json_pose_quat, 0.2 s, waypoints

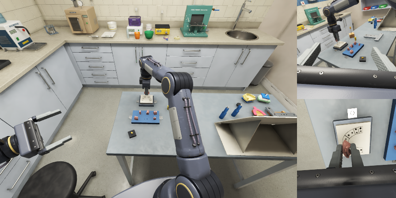R 646 -259 74, 0 1 -100, -91 42 0, 17. L 411 169 247, 27 -96 -7, -93 -24 -29, 110. Base. Camera 49 -30 643, 66 -27 -70, -38 -93 0
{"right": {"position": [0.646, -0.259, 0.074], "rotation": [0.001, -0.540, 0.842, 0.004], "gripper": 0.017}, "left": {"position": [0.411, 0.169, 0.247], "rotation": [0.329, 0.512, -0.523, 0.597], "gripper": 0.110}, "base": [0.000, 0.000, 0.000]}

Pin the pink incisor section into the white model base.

{"right": {"position": [0.646, -0.259, 0.072], "rotation": [0.002, -0.541, 0.841, 0.004], "gripper": 0.000}}
